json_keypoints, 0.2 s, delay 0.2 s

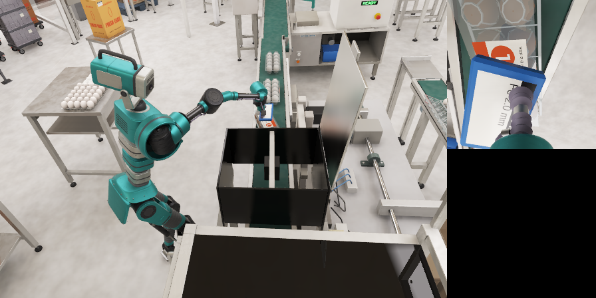R 642 -128 122, 16 1 -99, -93 32 -14, 0. Camera -307 -1147 1159, 41 62 -67, 78 -62 -10
{"arm": {"points": [623.1, -129.5, 240.6, 651.2, -131.4, 123.5, 632.5, -124.9, 120.6]}}

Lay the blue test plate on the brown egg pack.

{"arm": {"points": [623.1, -128.7, 207.0, 648.5, -130.9, 89.3, 630.1, -123.4, 86.9]}}
